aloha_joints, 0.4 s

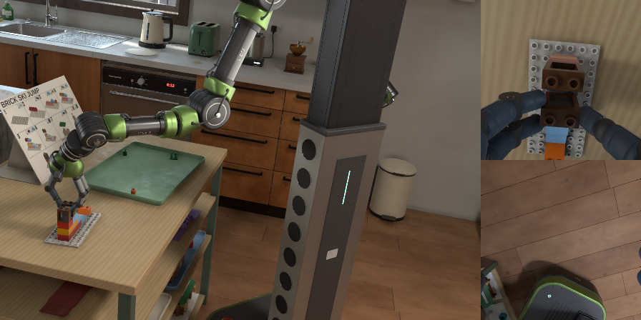R joints 67 4 89 40 -96 81, 307 -570 99, 4 -6 -100, -83 -56 0, 126, tips 0 -75 146, 12 74 147, -12 74 147. L joints 90 15 75 27 -61 135, 125 751 104, 0 -2 -100, 62 78 -2, 26, tips 0 22 145, 12 -21 146, -12 -21 146. Torso joints 771. Base. Camera -1173 1130 814, 75 -54 -38, -54 -83 12
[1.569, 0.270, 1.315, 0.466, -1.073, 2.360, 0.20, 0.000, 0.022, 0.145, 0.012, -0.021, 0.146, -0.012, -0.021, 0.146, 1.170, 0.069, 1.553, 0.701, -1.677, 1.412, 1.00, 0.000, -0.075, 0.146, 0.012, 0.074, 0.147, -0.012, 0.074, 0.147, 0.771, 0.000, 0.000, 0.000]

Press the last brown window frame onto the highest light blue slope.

[1.567, 0.272, 1.304, 0.467, -1.065, 2.358, 0.09, 0.000, 0.013, 0.142, 0.012, -0.015, 0.144, -0.012, -0.013, 0.143, 1.170, 0.069, 1.554, 0.701, -1.677, 1.413, 1.00, 0.000, -0.075, 0.146, 0.012, 0.074, 0.147, -0.012, 0.074, 0.147, 0.771, 0.000, 0.000, 0.000]
